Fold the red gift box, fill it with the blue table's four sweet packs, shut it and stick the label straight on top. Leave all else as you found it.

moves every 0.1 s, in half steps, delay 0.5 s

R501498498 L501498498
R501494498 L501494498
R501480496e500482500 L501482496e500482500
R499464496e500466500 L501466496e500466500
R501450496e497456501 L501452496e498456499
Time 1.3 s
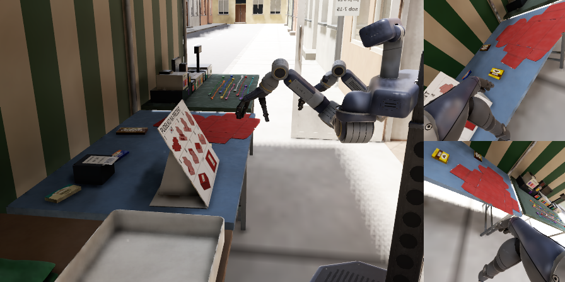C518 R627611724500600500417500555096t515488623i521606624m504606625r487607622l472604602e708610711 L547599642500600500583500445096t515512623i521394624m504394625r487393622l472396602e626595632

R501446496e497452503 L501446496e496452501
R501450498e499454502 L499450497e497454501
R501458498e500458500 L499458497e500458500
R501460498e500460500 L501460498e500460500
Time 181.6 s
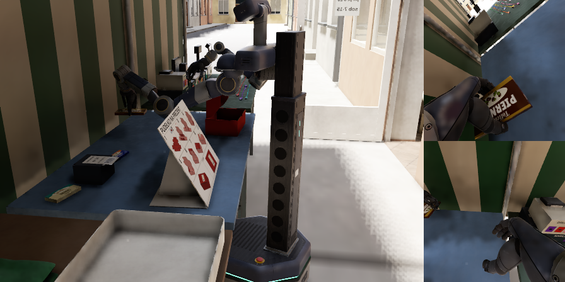C518 R476588833478585452409500542063t515508624i521586625m504585625r487586622l472588609e573591830 L400615742495600500498500400080t515499625i521405626m504404626r488404621l472408608e453596673

Rm500511493l499515486
Rt500497497r500507494l499507492
hold
R500500506504494499500t500499499l500501499 L506484502503500503500
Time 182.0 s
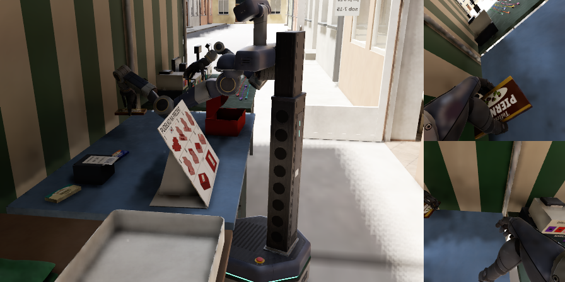C518 R476588833478585452409500542096t515475616i521620613m504613618r487610616l471604602e573591830 L400615742495600500498500400080t515499625i521405626m504404626r488404621l472408608e453596673

R497502520513480500500 L509458510506500508500
R495502532518472502500 L514430515508498513500
R494502534521470501500 L518410521509500518500
R496502535523470502500 L522400523510500519500
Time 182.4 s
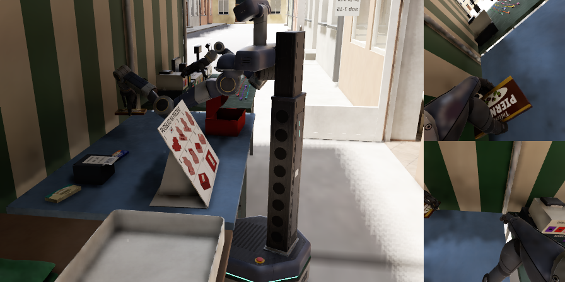C518 R476588833478585452409500542096t515464607i521629607m504630608r488630605l470624585e573591830 L400615742495600500498500400080t515499625i521405626m504404626r488404621l472408608e453596673

R497502533523470502500 L521398524510500519500
R497504533521470501500 L521398524510500519500
R494502534521470501500 L521400524510500519500e488458509
R494504534523470502500 L521400524512500519500
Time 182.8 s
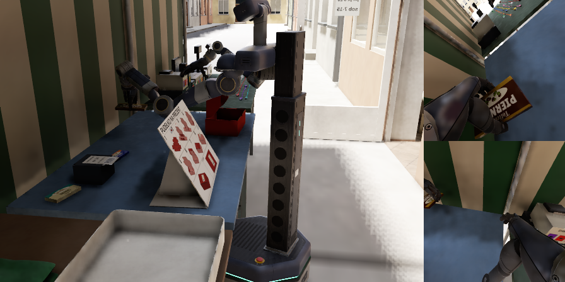C518 R476589838484589458404496528096t515464606i521629607m504630608r488630604l469625583e568587831 L401604745487599505499504400080t516499625i521405626m504404626r488404621l472408608e453594673

R495504532523470502500 L520400522512500519500
R498502531521470501500 L520408522510500519500r499503501
R497502533521470501500 L517422519507500515500
R497504533523470502500 L512440513507500511500
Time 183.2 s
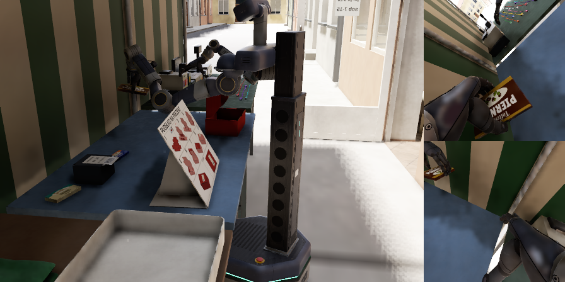C518 R475590847493595470400493504096t515464606i521629607m504630608r488630604l469625583e562582831 L405582751473596512497512401080t516499625i521405626m504404626r488404621l472408608e450586675

R497504533523470502500 L507454509506500508500r500501500
R496504530521470501500 L507470505504500506500
R496504530521472501500
R498502523516480502500
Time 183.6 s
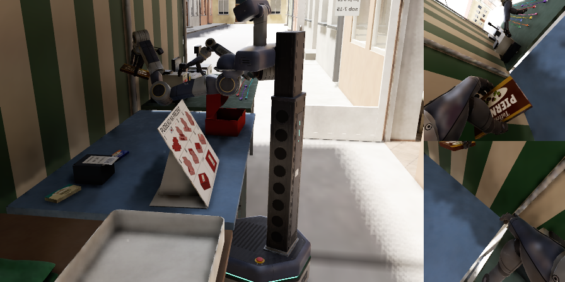C518 R474591855497599484402494480096t515464606i521629607m504630608r488630604l469625583e555575831 L409561756460590520495519402080t516499625i521405626m504404626r487404622l472408608e449577679

R501500509508490501500
hold
hold
hold
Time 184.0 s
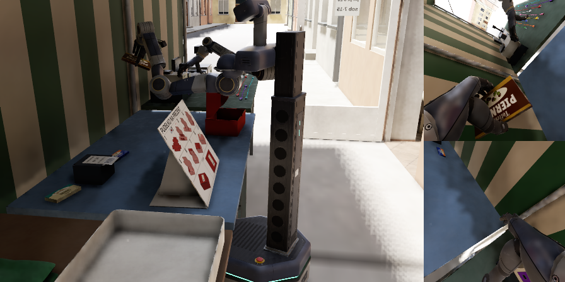C518 R473593863498600499410498457096t515464606i521629607m504630608r488630604l469625583e547567829 L410553759455587523494522403080t516499625i521405626m504404626r487404622l472408608e449574680

hold
R502498494 L501498498
hold
R504498495
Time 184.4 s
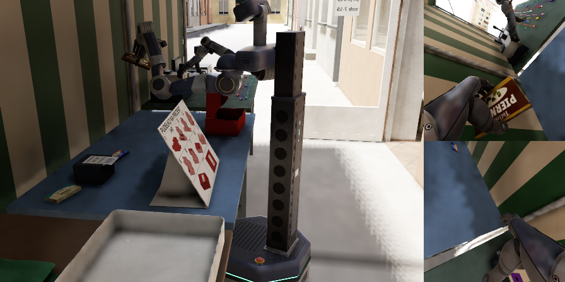C518 R472593866498600504413500451096t515464606i521629607m504630608r488630604l469625583e545565828 L410553759456587523494522403080t516499625i521405626m504404626r487404622l472408608e449574680

hold
Lt498487500r501502500
hold
B498499500
B490496500
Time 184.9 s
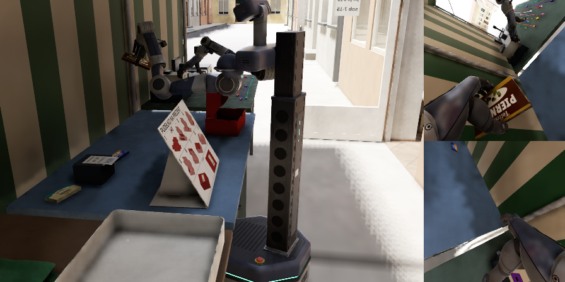C518 R472593866498600505413500451096t515464606i521629607m504630608r488630604l469625583e546565828 L410553759456587523494522403080t516499625i521405626m504404626r487404622l472408608e449574680

B479492500
B469489500
B460485500
Lt500487501 B452482500
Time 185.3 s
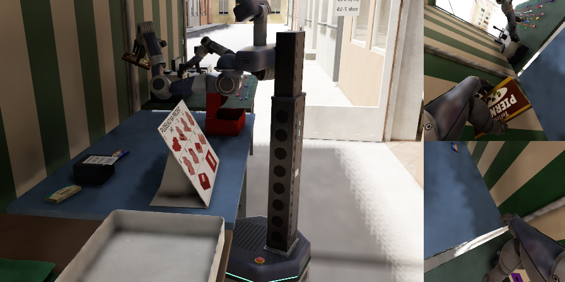C518 R473593866498600504413500451096t515464606i521629607m504630608r488630604l469625583e546565828 L410553759456587523494522403080t515499624i521405626m504404626r488404622l472408608e449574680

B446480500
B442478500
B440477500
B439478500
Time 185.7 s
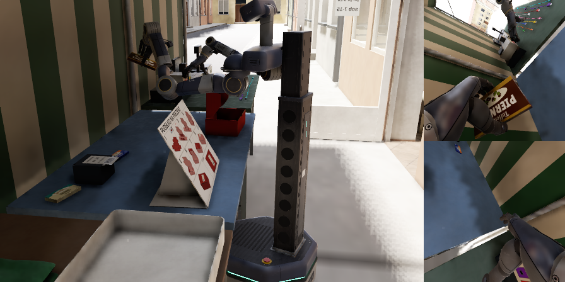C518 R486593864498600505413500451096t515464606i521629607m504630608r488630604l469625583e560565826 L423553756456587523494523403080t515499624i521405626m504404626r488404622l472408608e462574678

B441479500
B445479500
B451481500
L498500499 B458484500
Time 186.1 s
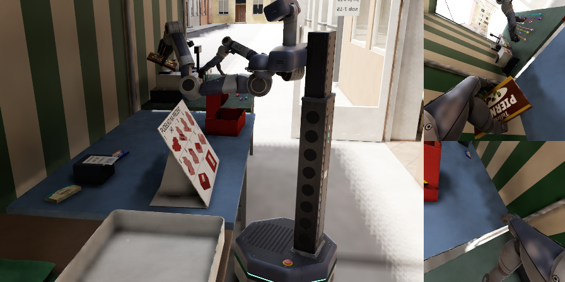C518 R513593859498600504413500451096t515464606i521629607m504630608r488630604l469625583e586565822 L450553752456587523494522403080t515499625i521405626m504404626r488404622l472408608e489574674

B466488500
B475491500
B486495500
Lt501487500m499503499 B496500502
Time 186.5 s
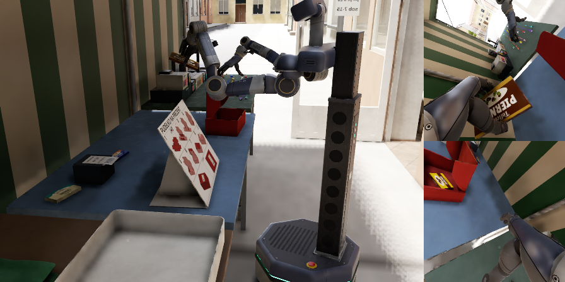C518 R539593855497600504413500451096t515464606i521629607m504630608r488630604l469625583e612565817 L476552748455587523494522403080t515499625i521405626m504404626r488404622l472408608e515574669

B500508509
B501517520
B500528532
B499538543
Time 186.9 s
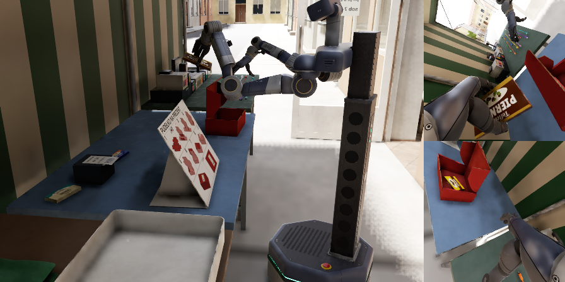C518 R551593853497600504413500451096t515464606i521629607m504630608r488630604l469625583e624565815 L489552746455587523494522403080t515499625i521405626m504404626r488404622l472408608e527574667

B497546552
B497553560
B497559567
Lt498488501r500502500 B497562572
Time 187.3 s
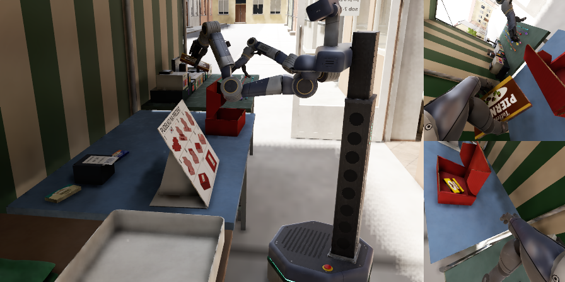C518 R538594843497600504416500446096t515463606i521629607m504630608r488630604l469625583e613565808 L481553732454587519500522402080t516499624i521404626m503404625r488404622l472408608e525574654

B496565575
B495566577
B495566576
B496563573
